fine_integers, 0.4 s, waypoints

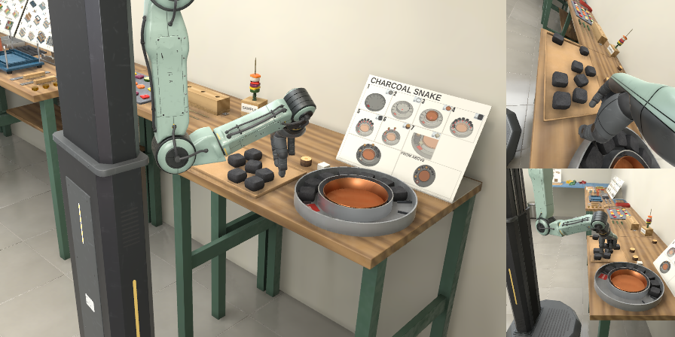R 426 -10 85, 0 -1 -100, 50 87 -1, 30, tips 19 22 149, 19 90 150, 8 53 88, -13 48 79. Base. Camera -647 -1196 836, 57 70 -43, 78 -63 3
42635,-990,8523,8029,30305,-193,2994,1944,2234,14874,1923,8996,15015,808,5281,8805,-1328,4813,7894,0,0,0

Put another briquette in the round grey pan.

39614,9023,8374,348,31376,-58,2954,1927,2250,14874,1916,8948,15014,806,5279,8917,-1326,4814,7907,1,-1,-1
